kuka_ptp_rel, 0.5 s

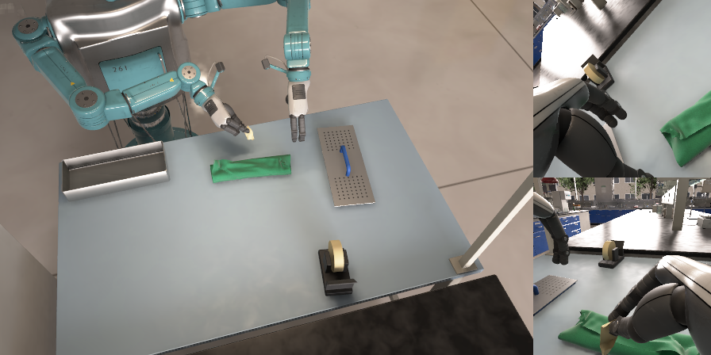R joints 92 -12 -92 87 17 -78 135, 526 236 940, 32 64 -70, 95 -28 17, 0, tips 10 41 124, 17 49 125, 6 45 63. L joints 130 65 -115 93 94 -53 12, 597 360 973, 0 0 -100, -96 28 0, 72, tips 15 -3 124, 22 -90 126, 4 -91 126. Torso joints 209. Base. Camera 1350 -39 1935, -53 22 -82, 39 92 -1

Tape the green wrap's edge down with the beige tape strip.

; hold
